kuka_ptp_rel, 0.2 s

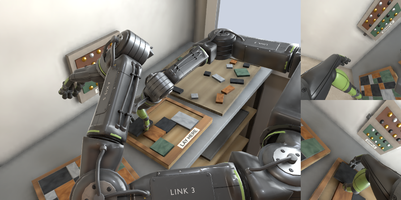R joints 89 3 -95 86 55 -84 89, 513 80 54, -4 0 -100, 100 -5 -4, 54, tips 15 11 125, 24 80 125, 7 80 125, -10 42 56, -22 41 51. L joints 95 49 -64 112 55 -104 44, 513 260 274, 14 30 -94, -99 0 -15, 96, tips 15 12 123, 21 -106 124, 4 -106 125, -13 -107 122, -28 -104 102. Torso joints 369. Base. Camera 45 570 701, 50 -60 -63, -80 -60 -5

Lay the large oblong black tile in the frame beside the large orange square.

R: PTP_REL {A1 -0.19, A2 0.13, A3 -0.03, A4 0.07, A5 -0.22, A6 0.10, A7 0.33}
R: GRIP(39.0)
